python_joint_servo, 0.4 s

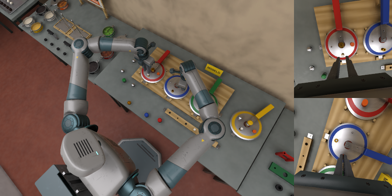R joints 90 10 -86 73 -92 94 135, 686 2 916, 0 0 -100, 95 30 0, 4. L joints 104 45 -100 101 -80 88 -120, 613 266 963, 0 -1 -100, 10 -100 1, 23. Torso joints 641. Base. Camera 254 -238 1961, 19 34 -92, 68 -72 -12
right.servo_j([1.564, 0.179, -1.497, 1.275, -1.600, 1.633, 2.360])
right.gripper.move(0.004)
left.servo_j([1.815, 0.792, -1.745, 1.758, -1.401, 1.533, -2.098])
left.gripper.move(0.023)
torso.move(0.641)
base.move(0.000, 0.000, 0.000)

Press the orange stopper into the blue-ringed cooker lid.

right.servo_j([1.533, 0.175, -1.512, 1.262, -1.621, 1.606, 2.351])
right.gripper.move(0.007)
left.servo_j([1.812, 0.787, -1.746, 1.746, -1.400, 1.533, -2.105])
